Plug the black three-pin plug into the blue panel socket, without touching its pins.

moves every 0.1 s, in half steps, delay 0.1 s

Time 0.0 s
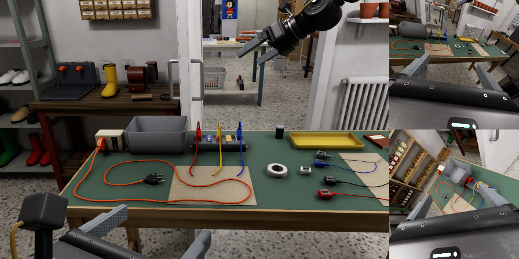C524 R539536453428558539564532570110e647478444 L487562317543522588590497457110e496557206

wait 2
R497508503498500499500
R491518508496498499500e494522511
R484532513493496496500e489540520
R479544516491496495500e484554526
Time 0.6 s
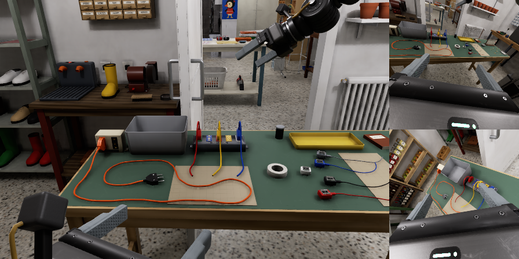C524 R538540454429560537564533570110e646482446 L487562316543522588590497457110e496557206

R470560514488492493500e470562530
R460574511486488491500e463570532
R448584504485484487500e450582536
R435592494485480487500e430588538
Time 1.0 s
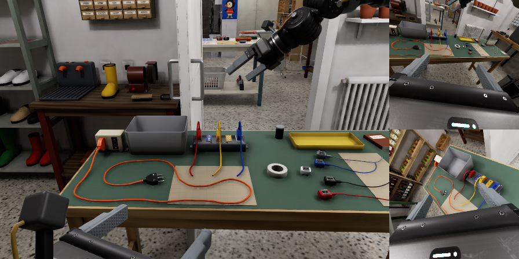C524 R530554457430567525560536571110e638496452 L488562317543522588590497457110e496557206

R426596480486474486500e418580534
R417600465488468483500e399578528
R409598454491462482500e384572524
R404590444494458482500e369556514
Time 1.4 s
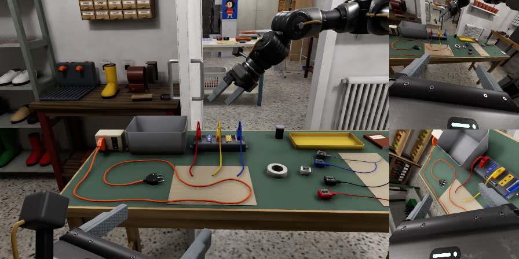C524 R513574450435576504548536580110e618512458 L487562317543522588590497457110e496557206

R401580437500454482500e361540505
R406564438506454484500e359520495
R410552439508454484500e359504485
R414534447513454485500e364490476
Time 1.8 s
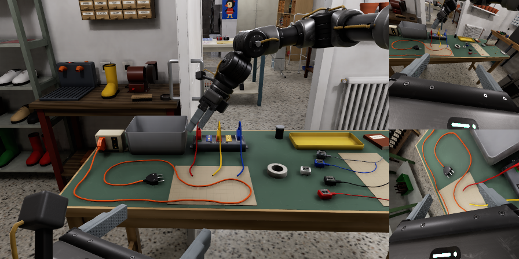C524 R493589438447584486523530593110e590517457 L487562317543522588590497457110e496557206

R420520455517454486500e363478468
R427506466520458488500e377466464
R434492477523464491500e392456461
R442484489523468491500e411456458 Le499498502
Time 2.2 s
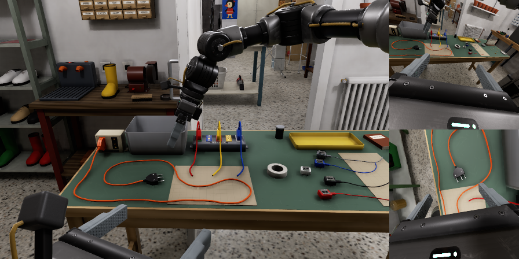C524 R478591431460590484496516599110e565511450 L487562317543522587590497457110e495557206

R450476495521472494500e423452458
R457474501519478495500
R466472503517484496500
R475478502513488497500
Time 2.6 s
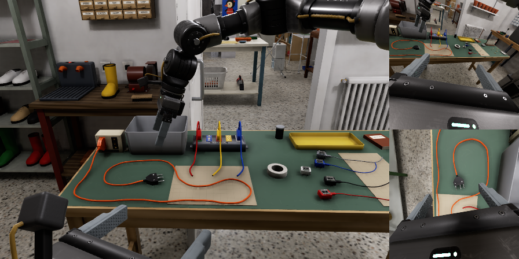C524 R469586430466593490479503598110e552503442 L487562317543522587590497457110e496557206

R485486503508492499500
Re491488492
hold
hold
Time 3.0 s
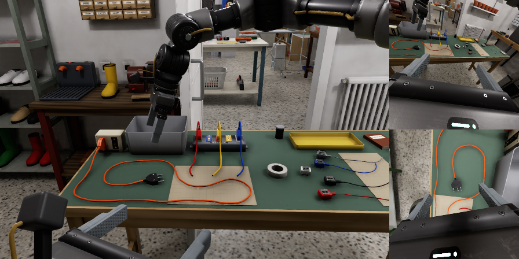C524 R467584431467594492476500597110e549501440 L487562317543522588590497457110e496557206

hold
hold
R500510500500500500464
R500522500
R500542500
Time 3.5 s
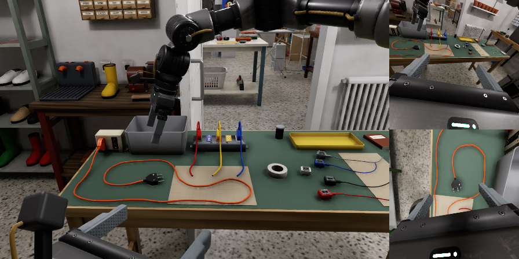C524 R467586431467594492476500597099e549502440 L487562317543522588590497457110e496557206

R500560500
R501576498
R500578500
R501576498
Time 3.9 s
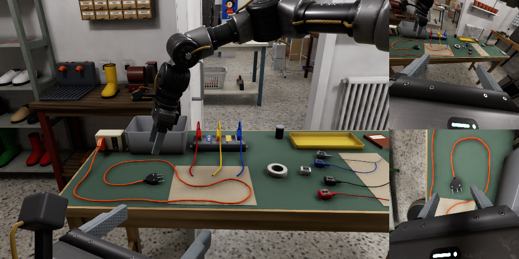C524 R467600430467594492476500597074e547510439 L487562317543522588590497457110e496557206

R503568500499502502500
R503550500
R500532500
R500516500
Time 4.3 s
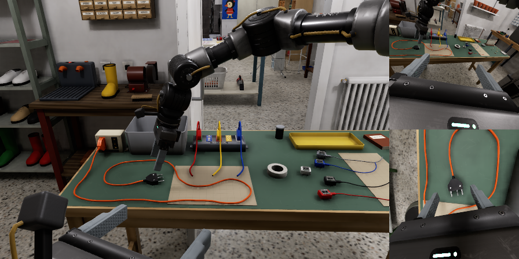C524 R467611430467594491477500597074e546517438 L487562317543522587590497457110e496557206

hold
hold
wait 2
R497510500
R494522498
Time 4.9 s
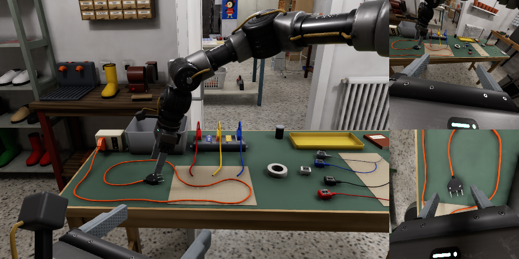C524 R467612431466594492477500597074e545518437 L487562317543522588590497457110e496557206

R491538498501500498500
R490544500
R493544499
R496536499
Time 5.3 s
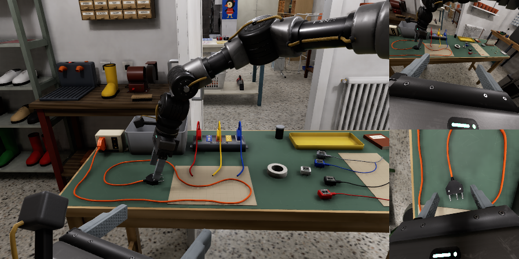C524 R465620430467594492477500597074e542524433 L487562317543522588590497457110e496557206

R496524499
R498514499
R500506500
hold
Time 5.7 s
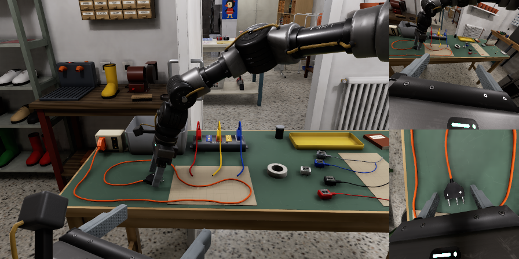C524 R465624430467594492477500597074e541527432 L487562317543522588590497457110e496557206

R500500500
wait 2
R500500500500500500460
R500500500500500500460
R500500500500500500460
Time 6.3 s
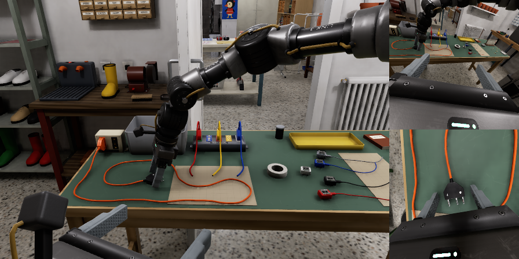C524 R464625430467594492477500597064e541527432 L487562317543522588590497457110e496557206

R500500500500500500473
hold
hold
R501496498
R501490498
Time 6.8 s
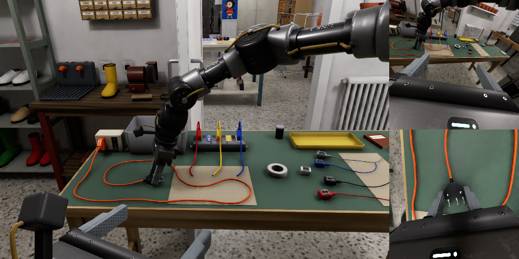C524 R464625430467594492477500597045e541527432 L487562317543522588590497457110e496557206

R500476500
R499460502
R499438502
R501420498
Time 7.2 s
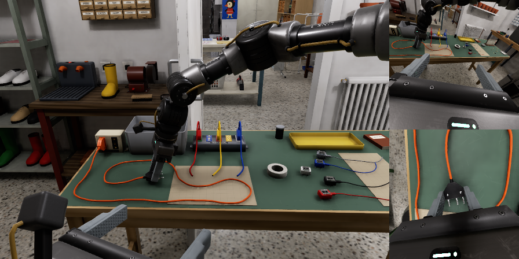C524 R464619430467594492477500597045e542522434 L487562317543522587590497457110e496557206

R501408498498502499500 L502498501500500500460
R503404497498504499500 L501498506500498497460
R505408494496508499500e517440514 L501498514498494493460
R507418488493514499500 L502498525496490489500
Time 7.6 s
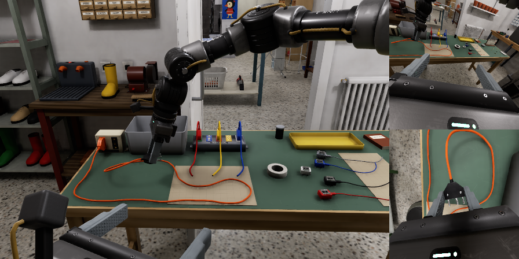C524 R465600430467594492479500598045e546510438 L487562317543522588590495457103e496558207

R512436482490520500500 L504496537496486483460
R518450476487526500500 L503494547494480479460
R520464472486530499500 L504496555492478475470
R521470471483534499500 L506494559492476472500
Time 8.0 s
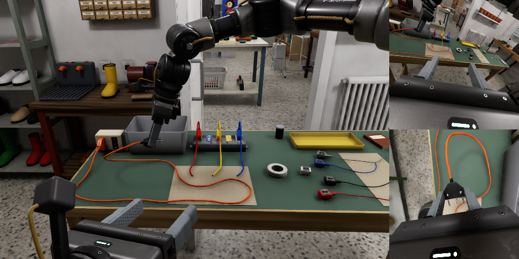C524 R468588426465593491494508600045e550504442 L488561325535521591593483468059e497563212

R523476469483536499500 L503494562493474471500
R523476469483536499500 L505494561490474471500
R521476468483534499500 L503494562490474471500
R521474468482534500500 L506494562492474472500
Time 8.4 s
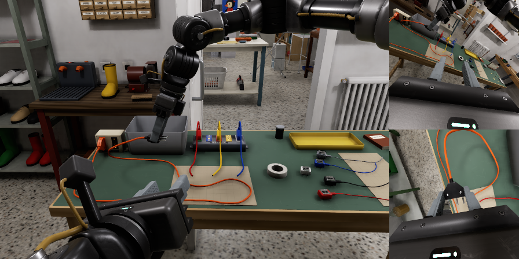C524 R472582420463592489519519596045e555504445 L489560338523521595591462486040e498568221

R523476469483536502500 L506496562493474471500
R525476469483536499500 L506496562491474470500
R523476469483536499500 L505496561490474471500
R520474470483536499500 L503496559492474472500
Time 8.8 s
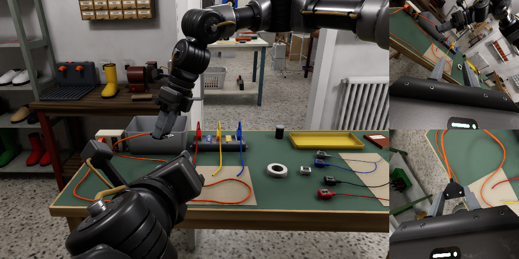C524 R477578413460591487542531585045e560504447 L490559351510523597582443505040e499571233

R521476468483536499500 L503496559492474472500
R521474468484534500500e515486507 L506498559490474471500
R523476469484534500500 L506496559492474472500
R523474469483536499500 L507496560492474472500
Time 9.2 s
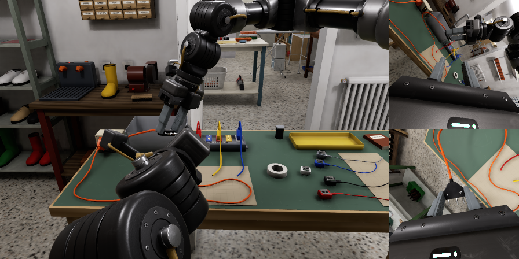C524 R481572407457589487562540568045e562502448 L490558363498528596566429522040e500572246

R523476469483536499500 L506496559492474472500
R521478471483534499500 L506498556492476472500e513490575
R519478474484530500500 L505498551492478475500
R515482479487526500500 L504498542494482479500
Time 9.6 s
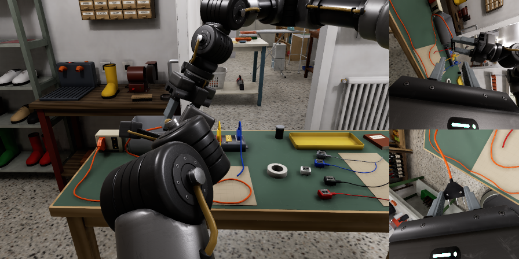C524 R485568401454588487576546545045e563501449 L491558375488535593546419536040e502571261

R511486483492520501500 L503498531494486485500
R507490488494512501500 L502498520496490489500
R505494491496506499500 L500500510498494493500
R503498497498504499500 L501500506
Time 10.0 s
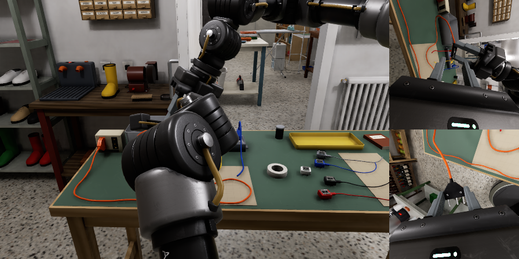C524 R488565398452587488581549533045e564500449 L492558381483539590534416543040e503569268

hold
hold
hold
L498504506
L496508517
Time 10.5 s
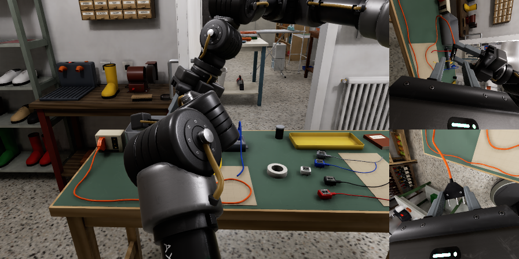C524 R488565398453587488582549532045e563500449 L492558382483540590533416543040e503569268

L493516533
L492520545
L491522549499498502500
L490520546
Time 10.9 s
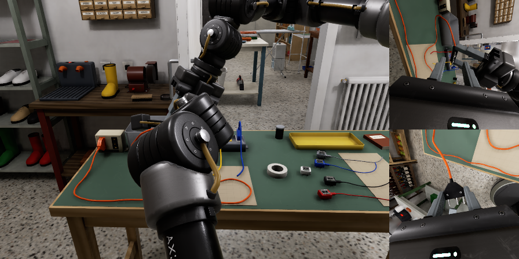C524 R488565398453587488582548532045e563500449 L490561389483540590533416543040e505568273

L493516541
L493514533
L497510523
L497506513
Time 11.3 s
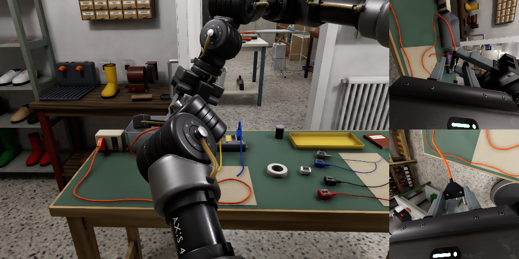C524 R488565398453587488582549532045e563500449 L489565397482540590533417544040e506567278

L498502506
hold
hold
L501500498500500500460
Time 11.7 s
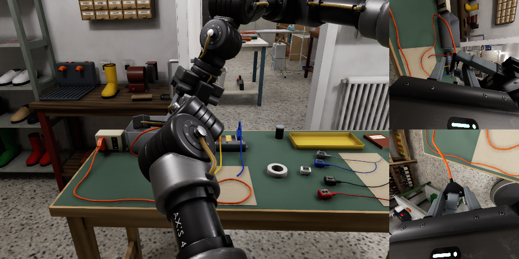C524 R488565398453587488582549532045e563500449 L488565398482540590533417544040e506566278

hold
hold
hold
hold
hold
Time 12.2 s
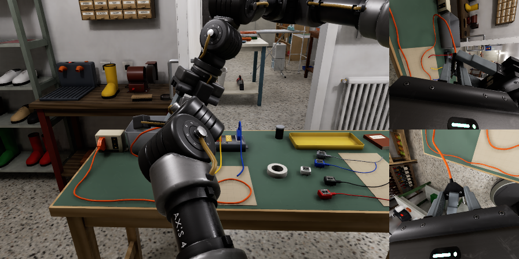C524 R488565398453587488581549532045e563500449 L488565398482540590533416544014e506566278

hold
hold
R500498500500500500525
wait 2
R501500498
hold
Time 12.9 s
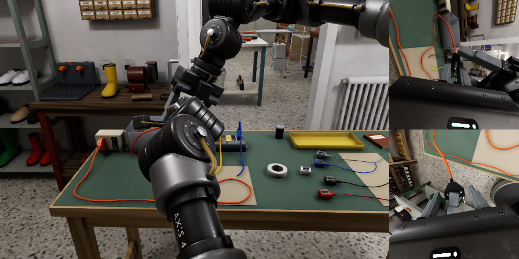C524 R488565398453587488581549532070e563500449 L488565398482540590533417544014e506566278

hold
R501498498498498499500 L503496500503502500500
R506494499494496498500 L507494501506506502500
R513490500485494496500 L513488500512510505500
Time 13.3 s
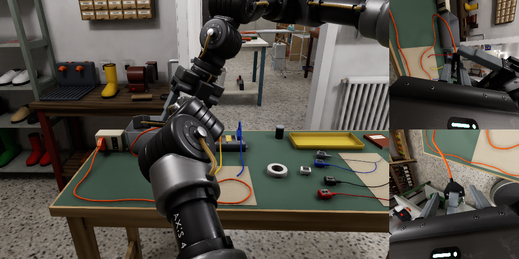C524 R488565398453587486581548532070e564500449 L489565399484539591534416542014e506567278

R523484501478490492500 L523482501519514508500
R530478499470486489500 L528476500525518508500
R533474498468484489500 L531474500528520510500
R533474498466484488500 L531474500528520510500
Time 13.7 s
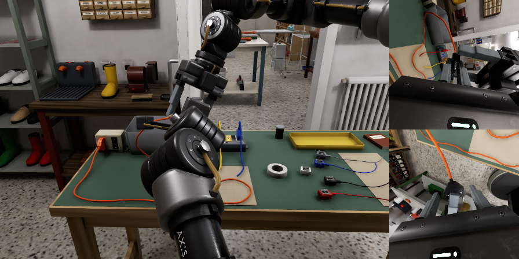C524 R494561398461586466582549530070e573501453 L494561399493523597543413524014e507570274

R530474499466484488500 L531474500529522509500
R530476499466484488500 L531474500529522509500
R533476498465484489500 L530474501531522510500
R533474498465484489500 L533474501531522510500
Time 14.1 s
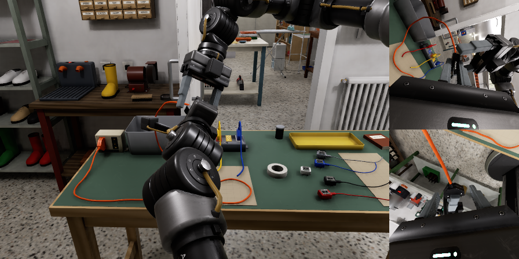C524 R500556398473578443583549527070e579503455 L500555399507503600551414499014e509573272

R533474498465484489500 L533474501529520509500
R533474498465484489500 L534474500529522509500
R531474500465484489500 L533474501529522509500
R531474500465484489500 L530474501529522509500
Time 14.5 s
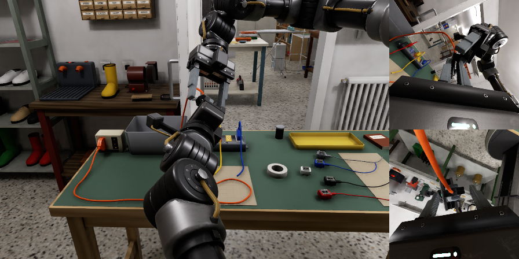C524 R507550398486563423584549525070e581505456 L507550399522484596554420474014e510574273

R530476499465484489500 L532474503528522507500
R531476497466484491500 L531474500528520507500
R530476499468486492500 L530474499528520507500
R524480499472488493500 L525480498523516506500
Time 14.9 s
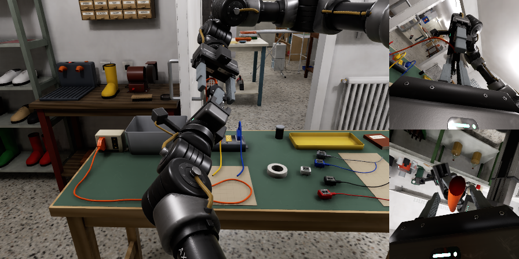C524 R513545398499543410584549522070e581507456 L513545399537467587553430452014e510571278

R518486500479492493500 L518484500517512504500
R510492498490494497500 L510492500509508502500
L504494498504504501500
R501498498
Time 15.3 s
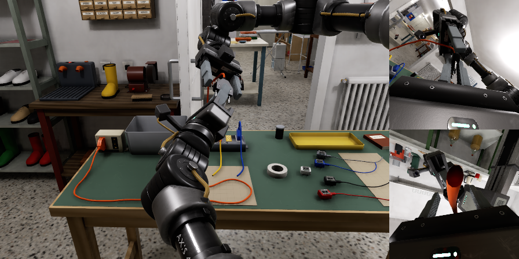C524 R515543398504534406585549521070e580508456 L516543400543461582551436443014e509568281

R501500498498500499500 L501500498
hold
R500500500
hold
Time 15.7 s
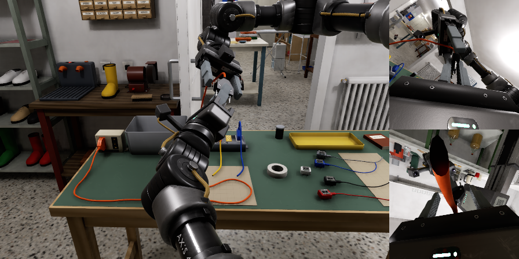C524 R515543398504534406585548521070e580508456 L516543399543461582551436443014e510569280

hold
hold
hold
hold
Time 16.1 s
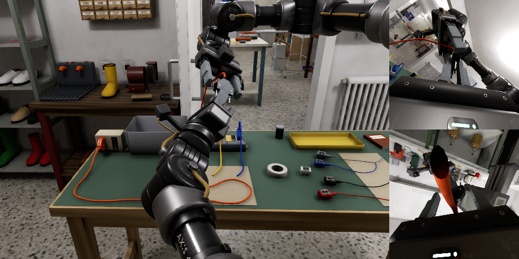C524 R515543398504534406585548521070e580508456 L516543399543461582551436443014e510569281

hold
hold
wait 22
R501500498500500500460
hold
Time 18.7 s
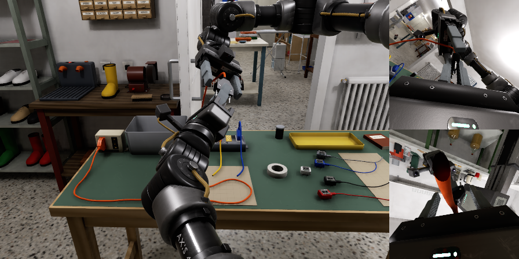C524 R515543398504534406585548521066e580508456 L516543399543461582551436443014e510569281

hold
hold
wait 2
L501500498500500500526
hold
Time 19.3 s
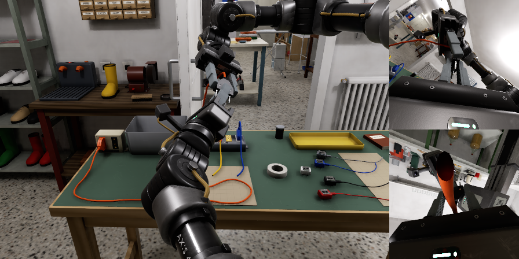C524 R515543398504534406585548521045e580508456 L516543399543461582551436443014e510569280

hold
hold
L500498500
hold
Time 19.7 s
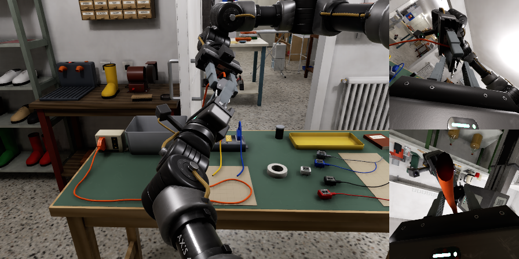C524 R515543398504534406585548521045e580508456 L516543399543461582551436443040e510569280

L498500496
L493506486
L486514473
R500500500 L477520455
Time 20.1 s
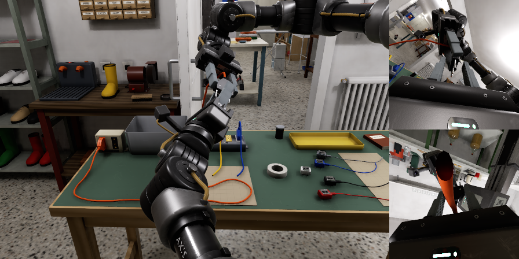C524 R515543398504534406585548521045e580508456 L515544397543461582551436443040e509570278

R497502503501504498500 L472524446
R497504510503508497500 L470524445
R496510520504514493500 L475522451
R493516533505522488500 L483516468
